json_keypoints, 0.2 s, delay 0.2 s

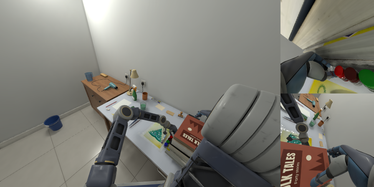R 496 -381 346, 0 0 -100, 100 0 0, 81, tips 13 -10 103, 18 89 104, 3 90 105, -11 90 102. L 619 -316 40, -12 -12 -98, -6 99 -12, 7, tips 12 -25 105, 12 -54 106, 6 -37 58, -8 -34 52. Camera 151 -5 795, 83 -4 -56, -5 -100 0
{"right": {"points": [496.0, -381.6, 466.3, 445.4, -381.5, 346.5, 546.0, -381.5, 346.2], "thumb": [12.5, -10.3, 103.3], "index": [17.8, 89.0, 104.3], "middle": [3.3, 89.6, 105.3], "ring": [-10.6, 89.9, 102.2]}, "left": {"points": [633.3, -300.8, 158.5, 617.8, -301.9, 38.8, 619.4, -329.2, 42.0], "thumb": [12.1, -25.3, 105.4], "index": [12.5, -54.1, 106.1], "middle": [5.7, -36.8, 57.7], "ring": [-8.1, -33.9, 51.9]}}

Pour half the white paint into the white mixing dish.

{"right": {"points": [496.1, -381.4, 466.3, 445.6, -381.4, 346.4, 546.2, -381.4, 346.2]}, "left": {"points": [635.2, -299.3, 168.9, 619.9, -304.2, 49.6, 621.1, -324.0, 51.9], "thumb": [13.9, -34.3, 102.4], "index": [13.5, -45.2, 103.9], "middle": [5.7, -36.7, 56.2], "ring": [-8.1, -34.9, 49.7]}}
